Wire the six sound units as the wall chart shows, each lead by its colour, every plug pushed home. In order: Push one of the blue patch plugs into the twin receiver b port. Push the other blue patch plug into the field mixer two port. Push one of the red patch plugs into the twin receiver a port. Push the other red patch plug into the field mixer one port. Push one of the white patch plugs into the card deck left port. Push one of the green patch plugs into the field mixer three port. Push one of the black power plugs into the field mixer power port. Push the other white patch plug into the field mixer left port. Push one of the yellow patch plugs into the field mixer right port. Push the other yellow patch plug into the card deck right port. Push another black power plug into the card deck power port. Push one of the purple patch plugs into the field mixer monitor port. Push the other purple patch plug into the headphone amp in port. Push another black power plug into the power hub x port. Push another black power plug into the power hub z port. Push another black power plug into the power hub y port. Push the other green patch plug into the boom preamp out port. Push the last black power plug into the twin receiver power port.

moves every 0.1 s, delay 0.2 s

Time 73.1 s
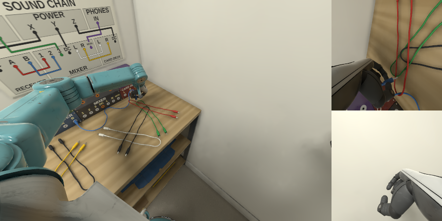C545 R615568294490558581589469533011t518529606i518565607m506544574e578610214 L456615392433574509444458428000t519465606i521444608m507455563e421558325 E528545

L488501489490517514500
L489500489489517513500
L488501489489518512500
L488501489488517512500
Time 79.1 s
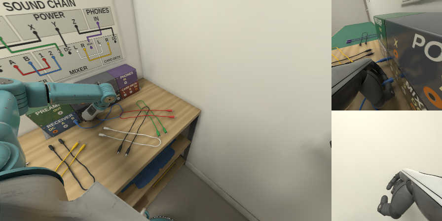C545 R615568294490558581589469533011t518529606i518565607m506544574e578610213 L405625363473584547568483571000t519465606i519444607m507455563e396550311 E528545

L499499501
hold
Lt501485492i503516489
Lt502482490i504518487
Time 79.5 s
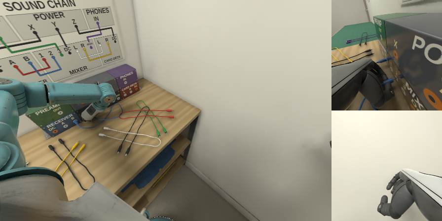C545 R615568294490558581589469533011t518529606i518565607m506544574e578610213 L404624363473584547568483571000t519465606i519444608m507455563e396549311 E528545

Lt502480488i505520485
Lt503476484i506523480
L498500502499496499500t503474482i506525478
L497500503499493499500e506498506
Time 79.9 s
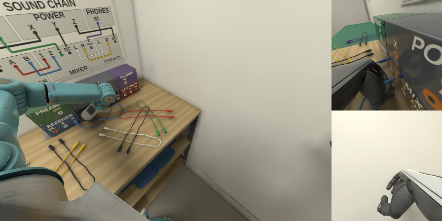C545 R615568294490558581589469533011t518529606i518565607m506544574e578610213 L404624363473584547568483571000t519465606i519444608m507455563e396549311 E528545

L496499504499493499500
L495499504499494499500
L496500504
L495500504500498500500
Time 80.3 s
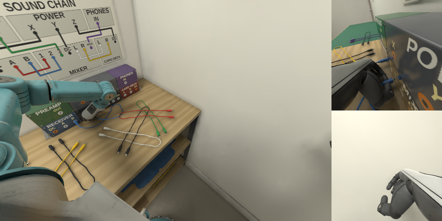C545 R615568294490558581589469533011t518529606i518565607m506544574e578610213 L403624364470585544563483576000t518464606i519444607m507455563e397549312 E528545

L494500504
L493500505
L493500506
L493500506
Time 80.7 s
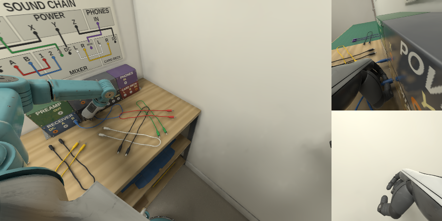C545 R615568294490558581589469533011t518529606i518565607m506544574e578610214 L403624365470586542560483578000t516464606i519444607m507455563e398549313 E528545

L495500504
L496500503
L498500501
L500501500
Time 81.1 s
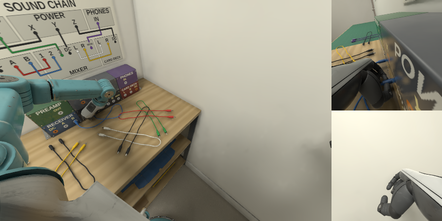C545 R615568294490558581589469533011t518529606i518565607m506544574e578610214 L402624366470586542560483578000t516464606i519444607m507455563e398549313 E528545

L500501499
hold
L500500500t507475483i506524480
Lt506479486i505521483m500499498
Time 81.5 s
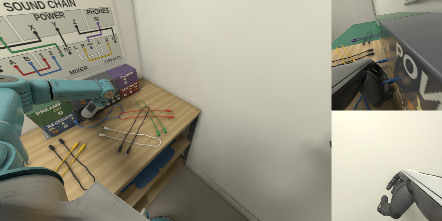C545 R615568294490558581589469533011t518529606i518565607m506544574e578610213 L402624365469585542560483578000t516464606i519444607m507455563e398549313 E528545

Lt504485491i503516489
Lt501494497i501506497m500501500
Lt499500500i500500501m500501502
L500497500t500501500i500499500
L500493500
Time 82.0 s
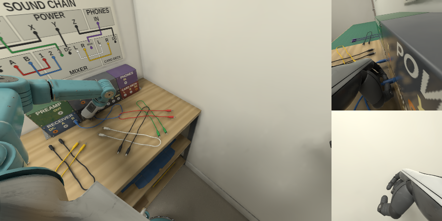C545 R615568294490558581589469533011t518529606i518565607m506544574e578610213 L402624365469585542560483578000t517465606i519444607m507455561e398549313 E528545

L500486501t500501499i500500499
L500480501t500504499i500497499
L500476500t500506500i499492499m500501505
L502476498t501505501i499493500m500501507
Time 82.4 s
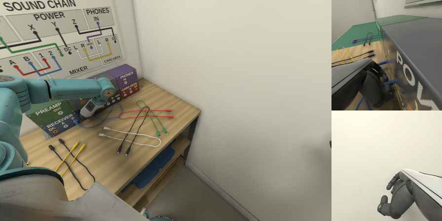C545 R615568294490558581589469533011t518529606i518565607m506544574e578610213 L402621365469585542560483578002t516466606i519442608m507456563e397548312 E528545

L510482488500498500500m500501507
L519490476500494500500m500500506
L523495468500488500500
L522496464499482500500
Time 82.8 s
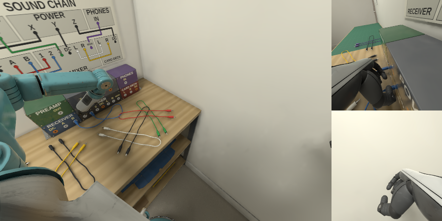C545 R615568294490558581589469533011t518529606i518565607m506544574e578610213 L403612364469585542559482579011t517472606i518435607m507457569e395546310 E528545

L519495461499479500500
L516495460499479500500
L516496458499480500500m499500501
L516496458499482500500
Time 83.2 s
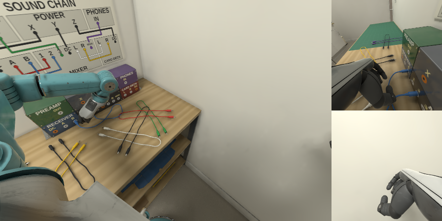C545 R615568294490558581589469533011t518529606i518565607m506544574e578610213 L412609350462585535543482589011t517472607i518435607m507457573e394546310 E528545

L514496464499489500500
L510497473
L506499485
hold
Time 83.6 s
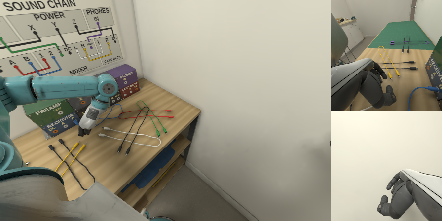C545 R615568294490558581589469533011t518529606i518565607m506544574e578610213 L418607332454585524518482597011t517472607i518435607m506457574e392545307 E528545

L500501500500499500500
hold
hold
B500500501
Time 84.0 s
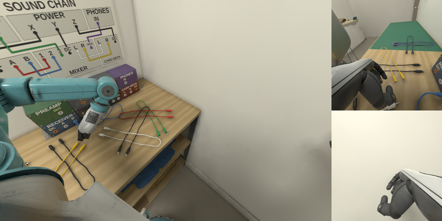C545 R615568294490558581589469533011t518529606i518565607m506544574e578610213 L420607326453585523516483597011t517472607i518435607m506457574e392545307 E528545

B500500509
B500500524
B501500541
B501500554
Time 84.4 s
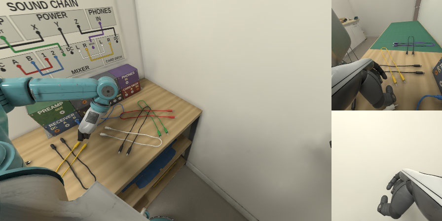C545 R615568294490558581589469533011t518529606i518565607m506544574e578610213 L420607326453585523516483597011t517472607i518435607m506457574e392545307 E528545

L500500500 B501500561
B500500564
B500500563
B501500557
